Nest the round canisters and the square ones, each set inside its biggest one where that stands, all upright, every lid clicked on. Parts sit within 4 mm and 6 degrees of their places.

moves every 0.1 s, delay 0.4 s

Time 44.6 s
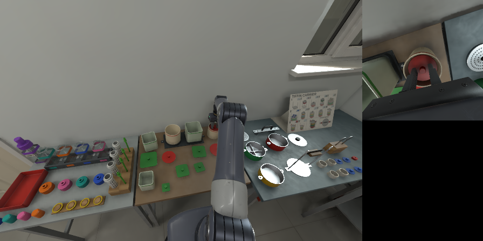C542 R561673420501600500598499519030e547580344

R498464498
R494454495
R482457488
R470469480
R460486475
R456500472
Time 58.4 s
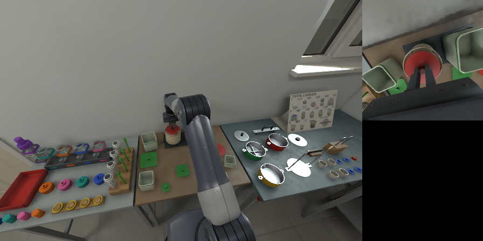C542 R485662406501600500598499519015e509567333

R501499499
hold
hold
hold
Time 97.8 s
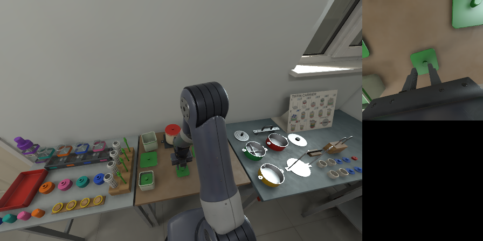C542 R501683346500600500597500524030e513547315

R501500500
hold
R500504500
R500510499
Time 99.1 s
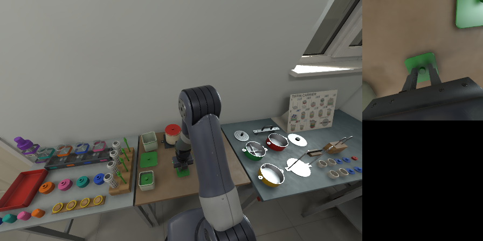C542 R501690347500600500597500525030e512552320

R500500500
hold
R500499499
hold
R500499499500500500477
R501500500
R501500500
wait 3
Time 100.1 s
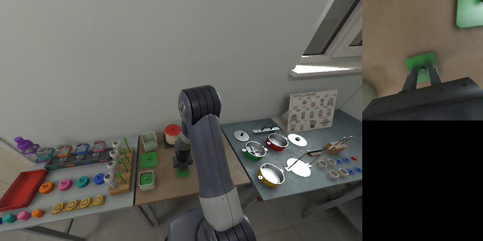C542 R501690346500600500597500525023e511552320

R500498499
R500491499
R498482498
R489470495
R479462491500501500500
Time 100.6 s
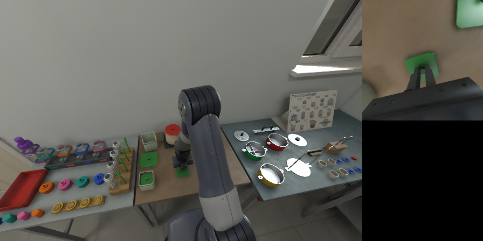C542 R501690346500600500597500525014e511552320

R467466486
R459475483500502500500
R453483482
R452488482499502501500
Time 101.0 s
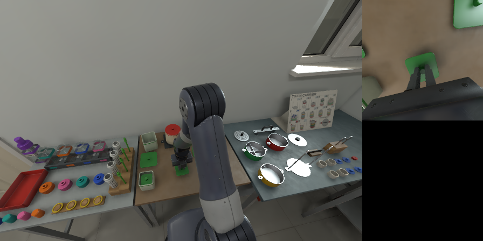C542 R497680345500600500597500524014e512544309

R450490481499502501500
R452490481500502501500
R453492482500502501500
R460495484
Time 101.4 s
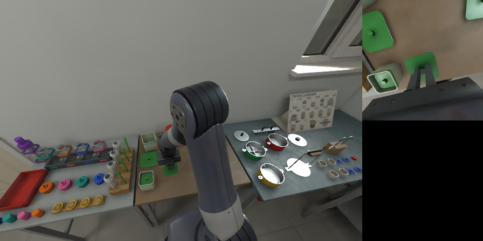C542 R479670338501600501598499522014e505541299

R472502489
R485506495500501501500
R496505498
hold
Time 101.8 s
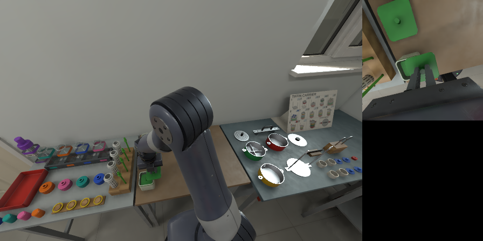C542 R458666330501600500598499519014e497542294

hold
hold
hold
R501506501
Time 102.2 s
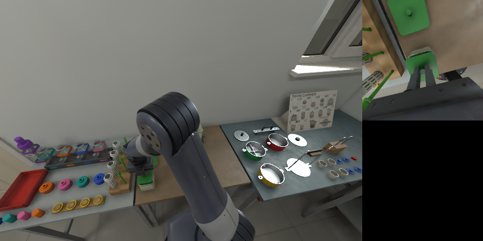C542 R452668327500600500598500518014e494543294

R501512501
R501513500
R501509500
R501507500
R501506500
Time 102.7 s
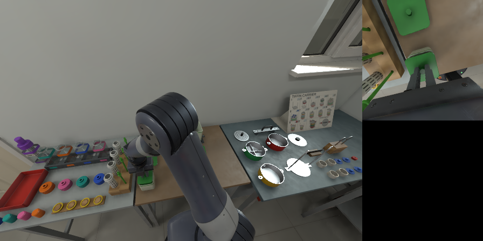C542 R452670328500600500598500518014e492545296

R501505500
R501508499
R501510499
R502512499
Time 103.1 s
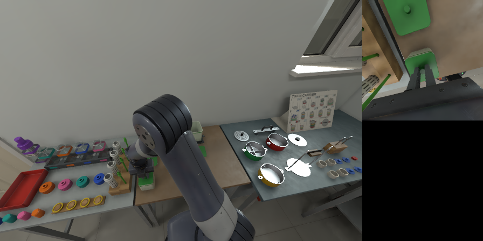C542 R452674328500600500598500518014e490546297

R502513499
hold
hold
R501504499
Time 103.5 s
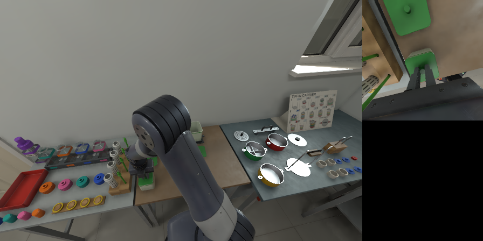C542 R451674328499600501598500518015e490547298

R501493500
R501474502
R500456507
R499454519501498500500
R498460531500497500500
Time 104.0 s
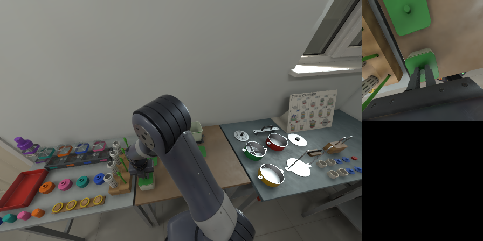C542 R452673328500600500598500518014e491546297

R496472541500496500500
R495482548500496500500
R495490550500496500500
R495494551500495500500
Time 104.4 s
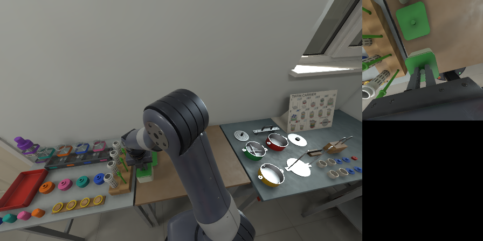C542 R451655336500600501598500520014e499541294

R495495551501495500500
R495495552501496500500
R495494552501496500500
R495495551500495500500
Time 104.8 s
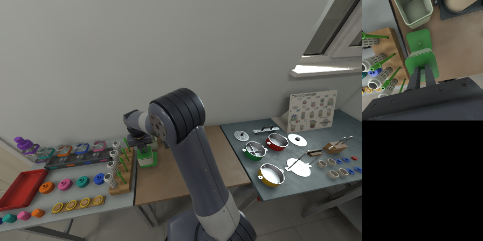C542 R448650357500600500596500527014e497547304

R495495547500495501500
R496497542501496501500
R497500529
R499503517501499500500
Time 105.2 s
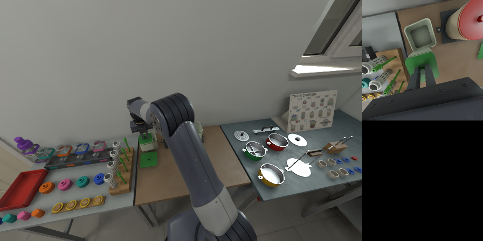C542 R446648380501600500594499533014e493558317

R500501506
hold
R501498499
hold
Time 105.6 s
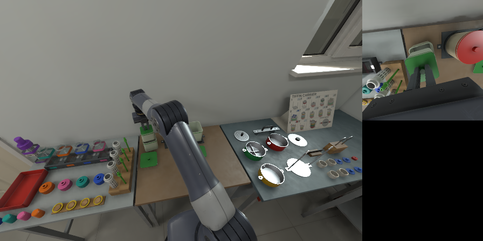C542 R444648393501600500593499537014e491569326

R501500499500500500505
R502505499
R502511499499500500500
R502522500
R501532500
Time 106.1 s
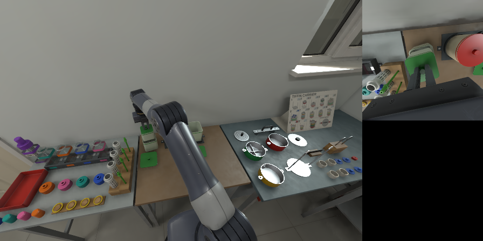C542 R444648394501600501593499537014e491569326

R501535499
R501530498
R501525498
R501519499
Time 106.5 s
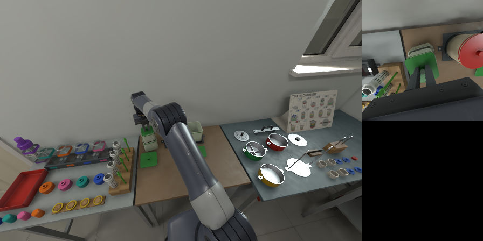C542 R444656394501600499593499537015e489573328

R501512500
R502507499
hold
hold
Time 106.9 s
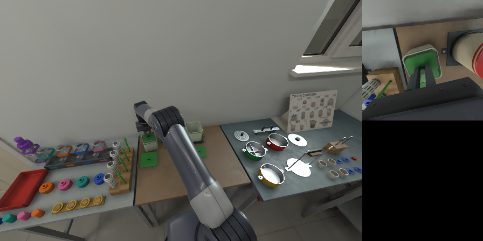C542 R444670394501600500593499537015e488578330

hold
hold
hold
hold
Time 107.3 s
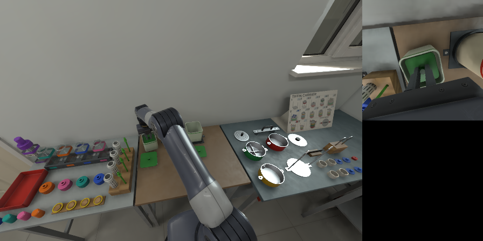C542 R444673394501600500593499537015e488579331

hold
R501499499500500500515
hold
hold
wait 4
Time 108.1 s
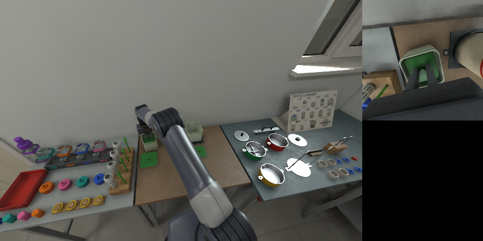C542 R444673394501600500593499537029e488579331

hold
R501491499
R502481499
R504467499
R508459498
R520461496500502500500
R533471494500504500500
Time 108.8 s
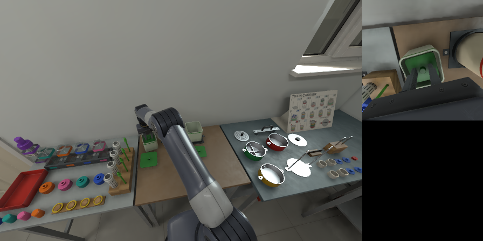C542 R444670394501600500593499537030e488577330

R543485493500504500500
R547499492500504500500
R548508491500505500500
R549511491500505500500
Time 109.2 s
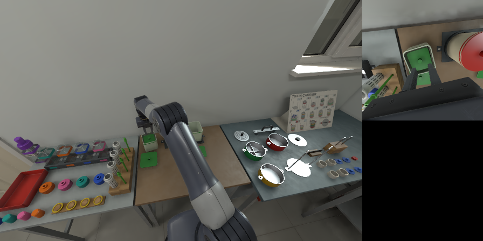C542 R451655393501600500594499535030e495565325

R548511492500505500500
R548511492500505500500
R549512491500505500500
R548512491500504500500
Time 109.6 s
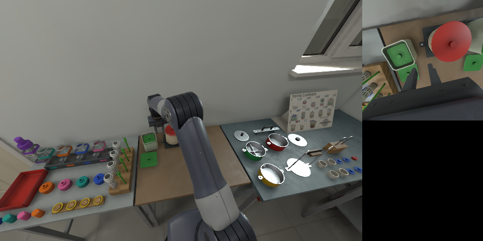C542 R471655390500600500596500529030e505556323

R547511492500505499500
R548511492500505499500
R548512492500505500500
R547513492500505500500
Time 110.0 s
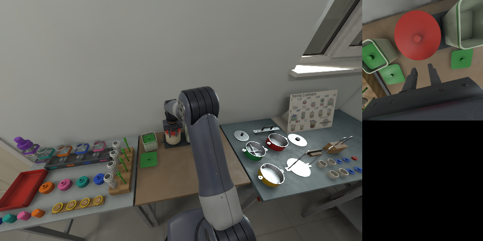C542 R492661387500600500598500522030e515552322

R546516492500504500500
R543521492501504499500
R533528494500504499500
R521531496
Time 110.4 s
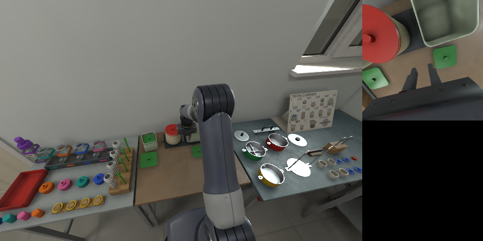C542 R512666384500600500599500514030e524551322

R511526498500501500500
R504516498
R501507499
hold
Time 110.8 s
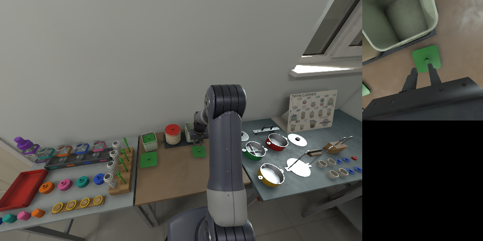C542 R528677381500600499600500509030e531555328

hold
R500499499
hold
hold
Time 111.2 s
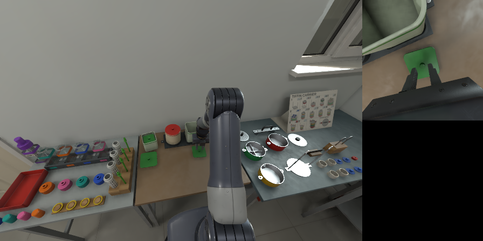C542 R530684381500600500600500508030e532558330

hold
R500500500
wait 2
R500499499
hold
R500503499
R500510499
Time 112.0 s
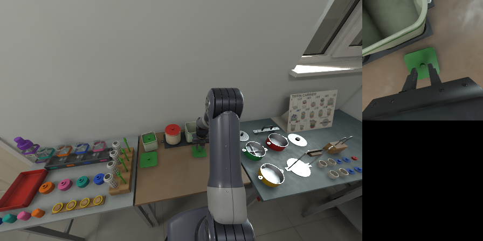C542 R530684381500600500600500508030e532558330

R500514499
R500512499
R501507499
R501503499
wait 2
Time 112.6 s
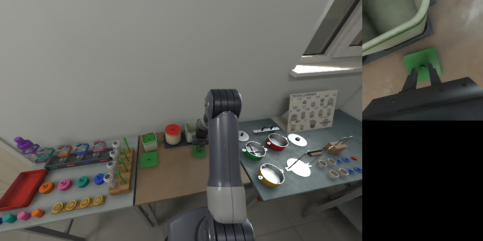C542 R530688381500600499600500508030e531561333

hold
R500499499500500500477
hold
hold
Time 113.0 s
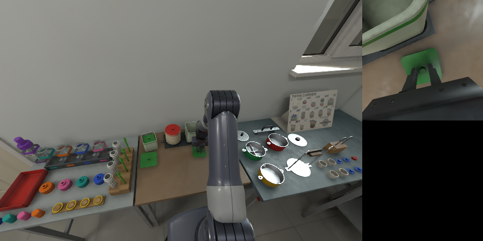C542 R530690381500600500600500508030e531561333

hold
hold
hold
R500495500
R500487500
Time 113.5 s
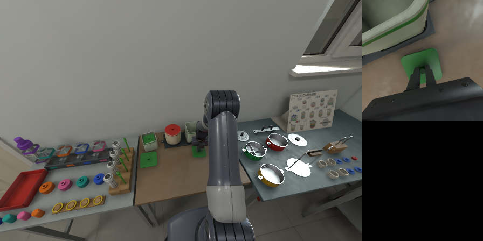C542 R530690381500600500600500508015e531561333

R500474499
R500460499
R496452499
R489451501500499500500
R478457503500497500500
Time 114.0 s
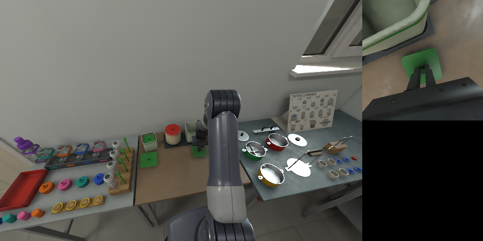C542 R530686381500600500600500508014e531558330

R466466505500496500500
R457477506500496500500
R452486507500495500500
R451492507500495501500
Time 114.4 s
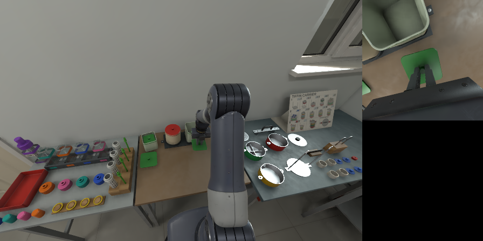C542 R526665381500600500600500509014e529548319

R451494507500495501500
R450494508500495500500
R450494508500495500500
R452495507500495501500
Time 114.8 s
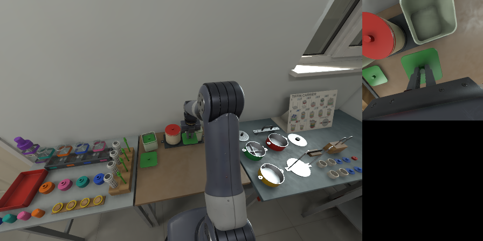C542 R507656384501600500599499516014e520548318

R452495507500495501500
R451494507500495500500
R451494507501495500500
R452495508501495501500
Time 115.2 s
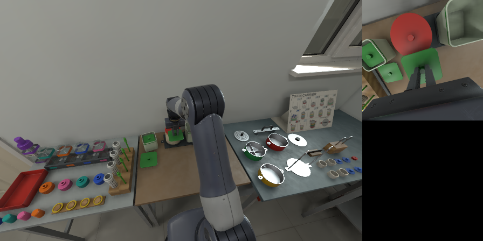C542 R485654387501600500597499524014e510553320

R450498508500495501500
R457508506500495500500
R467521504500496500500
R480525503
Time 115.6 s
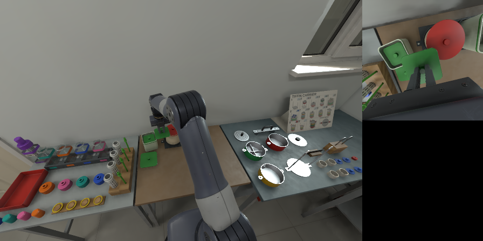C542 R463652391501600500595499531014e499560323

R491520501
R499511500
hold
hold
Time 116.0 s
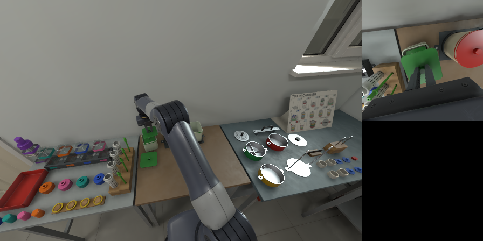C542 R446658393501600500593499537014e490572328

hold
hold
hold
R502499499
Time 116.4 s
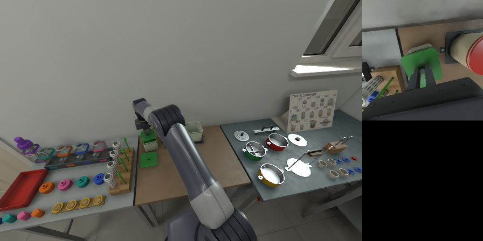C542 R444662394501600500593499537014e489574328

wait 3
R502505499
R502510499
R502511499
R501509499
R501507499
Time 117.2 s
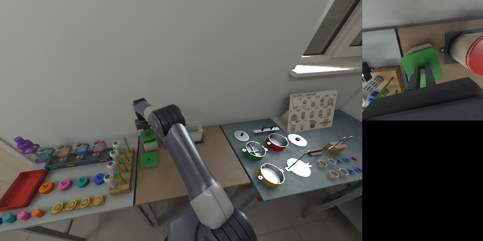C542 R445662394501600500593499537014e489574329

R501505499
R501506499
R501509499
R501513499
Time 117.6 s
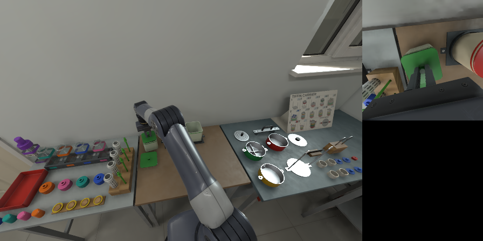C542 R445667394501600500593499537014e488576329

R501516499500500500500
R502516499
hold
hold
